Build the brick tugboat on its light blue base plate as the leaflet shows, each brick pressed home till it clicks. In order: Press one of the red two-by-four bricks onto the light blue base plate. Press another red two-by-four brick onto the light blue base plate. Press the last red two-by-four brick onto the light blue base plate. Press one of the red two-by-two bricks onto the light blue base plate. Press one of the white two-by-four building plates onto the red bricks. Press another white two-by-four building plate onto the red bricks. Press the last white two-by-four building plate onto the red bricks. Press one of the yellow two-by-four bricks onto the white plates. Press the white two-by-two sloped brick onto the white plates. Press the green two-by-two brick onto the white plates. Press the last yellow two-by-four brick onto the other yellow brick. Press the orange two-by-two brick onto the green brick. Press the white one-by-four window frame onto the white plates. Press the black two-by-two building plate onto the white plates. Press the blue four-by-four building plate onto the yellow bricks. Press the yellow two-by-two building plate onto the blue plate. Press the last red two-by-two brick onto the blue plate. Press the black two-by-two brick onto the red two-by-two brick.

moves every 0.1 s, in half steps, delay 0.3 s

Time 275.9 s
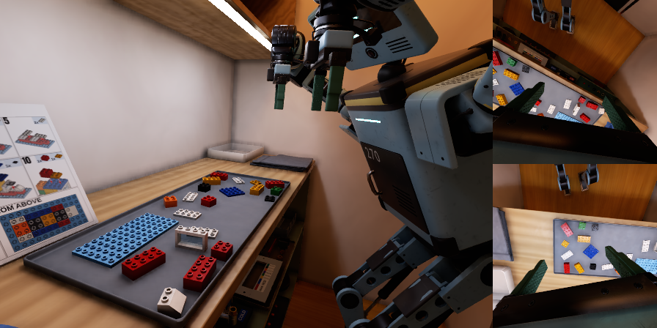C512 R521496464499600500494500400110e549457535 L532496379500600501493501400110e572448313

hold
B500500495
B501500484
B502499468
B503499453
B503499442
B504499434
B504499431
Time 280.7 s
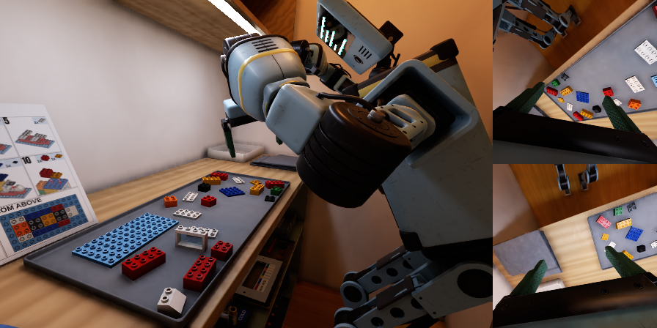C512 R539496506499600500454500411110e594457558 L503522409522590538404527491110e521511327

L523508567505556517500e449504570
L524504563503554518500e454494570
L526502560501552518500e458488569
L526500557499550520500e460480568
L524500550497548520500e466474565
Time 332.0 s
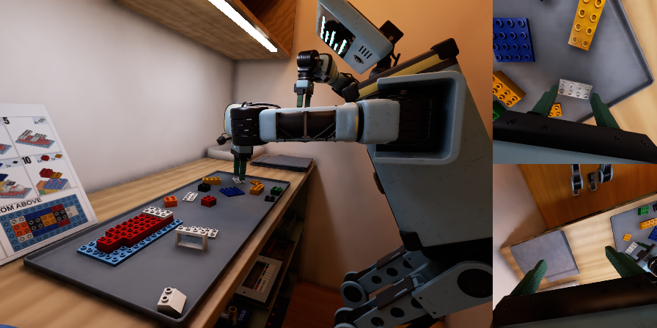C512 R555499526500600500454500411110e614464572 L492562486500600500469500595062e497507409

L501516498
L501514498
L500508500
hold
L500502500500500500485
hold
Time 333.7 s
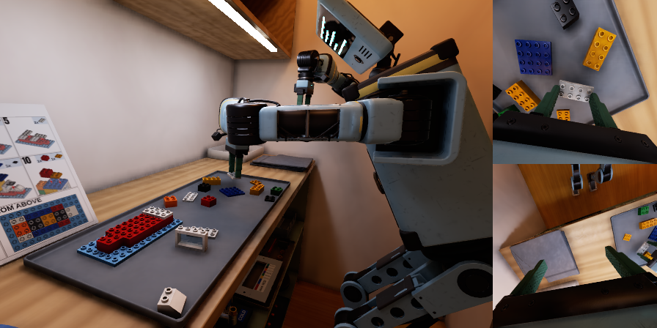C512 R555499526500600500454500411110e614464572 L485556472500600501459499591057e494504391

L445490386500476500500
L446490385500476500500
L446492385497474500500
L445492386497474500500
L445492386500476500500e527486432
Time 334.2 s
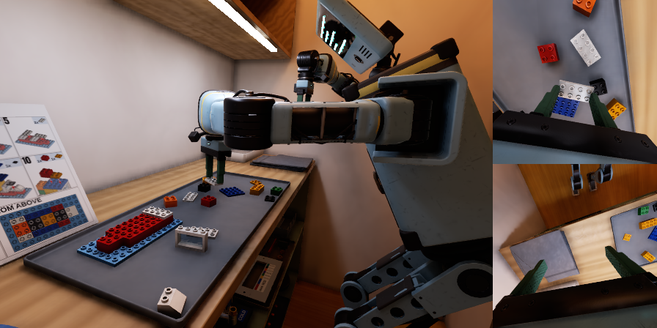C512 R555499526500600500454500411110e614464572 L470553440500600501438499578057e497503364

L445492384500476500500
L446490385500474500500
L447490388499474502500
L448492392499476502500
L452494397499478502500
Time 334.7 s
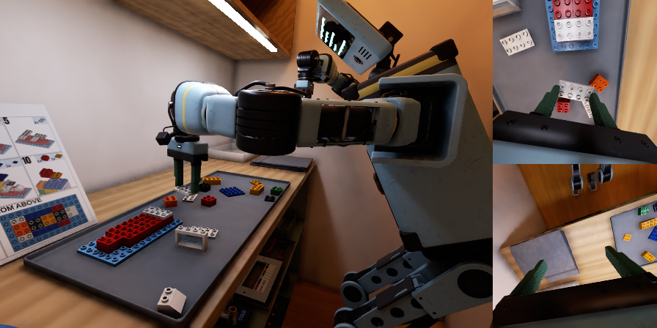C512 R555499526500600500454500411110e614465572 L455551408500600500421500561057e504501347

L459504411500480500500
L467516430498484499500e505496494
L478528454497490500500
L489534478499496502500
L496526492
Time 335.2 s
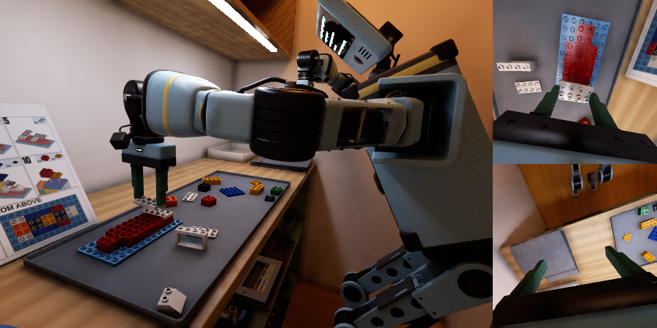C512 R555499526500600500454500411110e614464572 L441551381500600501410500543057e507501341

L498508499
hold
hold
hold
hold
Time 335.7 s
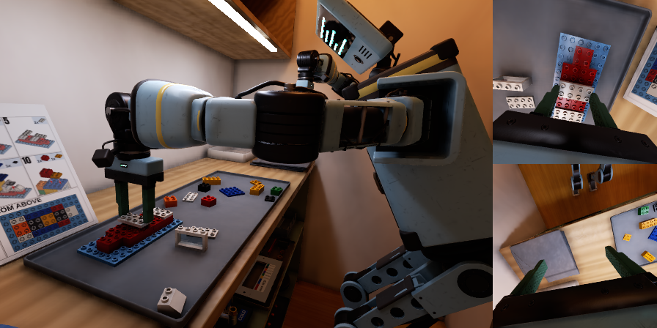C512 R555499526500600500454500411110e614464572 L439556377500600500409500540057e508502341

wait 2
L502502501
L502504501
L500506500
L500506500
L500510500
L500522500
L500534500
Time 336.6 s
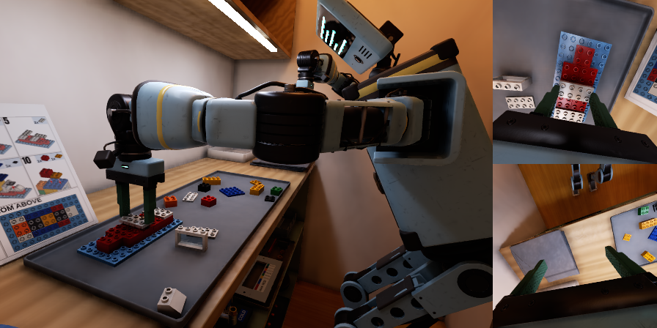C512 R555499526500600500454500411110e614464572 L439557377500600500409500540057e508502341

L500536500
L500528500
L500516500
L500504500
L500500500
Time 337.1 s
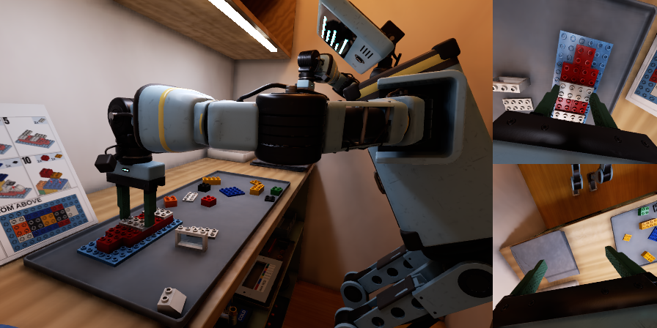C512 R556499526500600500454500411110e614464572 L439558377499600500408499540057e508503341

hold
hold
L500500500500500500510
L500500500500500500505
hold
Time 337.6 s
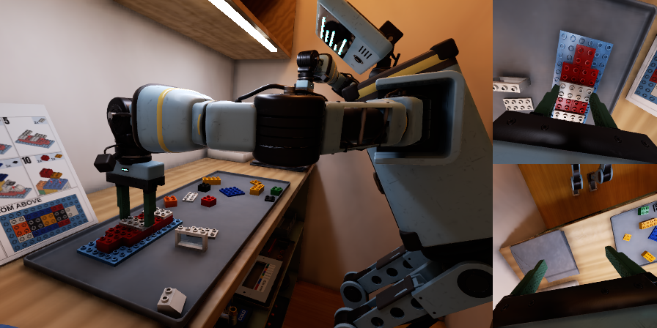C512 R555499526500600500454500411110e614464572 L439558377500600500408500540057e508503341

hold
L502498501
L507478501500498500500
L519460502500496500500
L554468510500488500500
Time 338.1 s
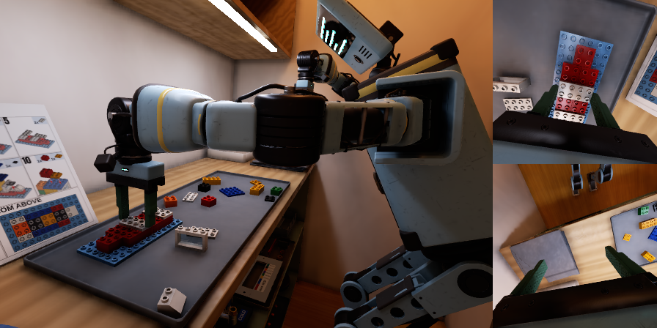C512 R555499526500600500454500411110e614464572 L439558377500600500408500540062e508503341

L588488515500480500500
L604508514500478500500
L601520515501478498500
L587526513501480498500
L571528511501484498500
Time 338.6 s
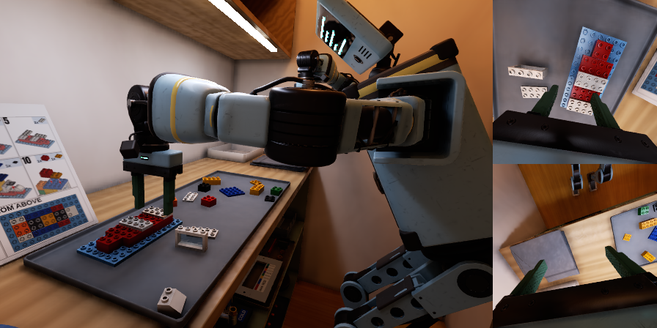C512 R555499526500600500454500411110e614464572 L454552379499600500405499530062e516501330

L548532508501490498500
L527534504
L513522503500498500500
hold
hold
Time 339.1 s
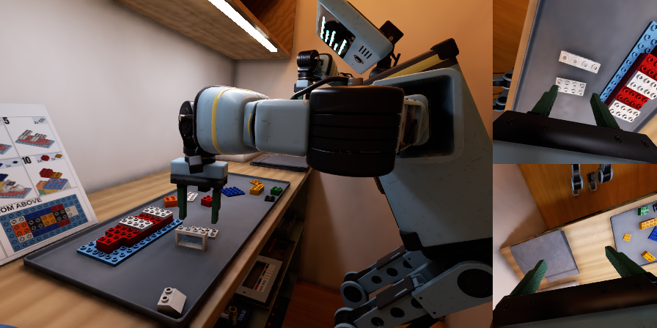C512 R555499526500600500454500411110e614464572 L473560382499600500401499516062e524501323

hold
hold
L500510500500500497500
L501516498
L501514498
L500508500
